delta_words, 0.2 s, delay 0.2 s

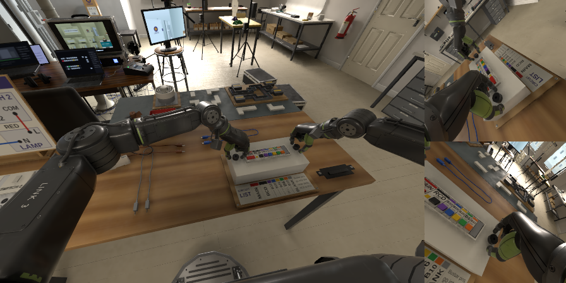R 345 464 413, 0 100 -1, -30 1 95, 20, tips 15 23 124, 16 71 126, 6 44 73, -9 39 64, -21 39 58. L 91 464 360, 0 100 1, -100 0 -5, 20, tips 15 -22 124, 15 -71 126, 6 -44 72, -10 -41 63, -21 -38 57. Camera 562, 0 73 69, 100 0 0

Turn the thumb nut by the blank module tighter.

R right 1 up 1 ccw 33 tipleft 1 close 1t500500500i499499499m501500501r499501502l500500501 L up 1 ccw 23 close 1t500500500i500499500m500501502r500500501l500500502
